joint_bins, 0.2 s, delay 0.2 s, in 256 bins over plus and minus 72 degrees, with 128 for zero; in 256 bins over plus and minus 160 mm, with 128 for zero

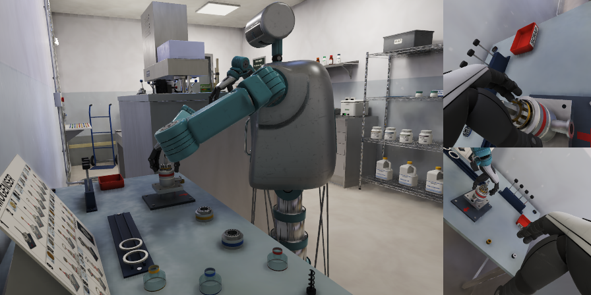R joints 67 69 -24 137 100 -89 21, 332 -228 348, 0 0 -100, 70 71 0, 96, tips 15 -12 123, 21 106 124, 4 106 125. L joints 58 44 -69 127 30 -91 72, 444 157 126, 0 1 -100, -100 0 0, 69, tips 15 -5 125, 24 -89 126, 6 -89 126. Torso joints 364. Base. Camera -109 1109 393, 32 -93 -18, -95 -32 -3

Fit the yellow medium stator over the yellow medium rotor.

128 128 128 128 128 128 128 255 128 128 128 128 128 128 128 128 128 132 128 131 130 133 123 127 192 128 128 128 128 128 128 128 128 128 128 128 128 128
